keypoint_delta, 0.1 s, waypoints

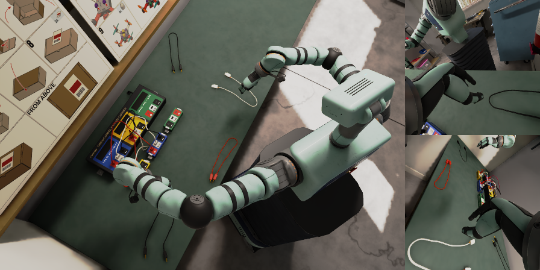R 278 1190 687, -5 100 7, -85 0 -53, 10, tips 12 23 105, 13 56 106, 6 36 62. L -50 1182 235, 9 95 -30, -96 0 -27, 13, tips 12 -21 104, 13 -58 106, 5 -36 62. Base. Camera 1333, 7 93 37, 100 -8 0

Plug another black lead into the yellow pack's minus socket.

R501499500503501502495501497t499500501i500500500m500500500 L492543453521479459512479459t500500500i500500500m500500500 B500500500
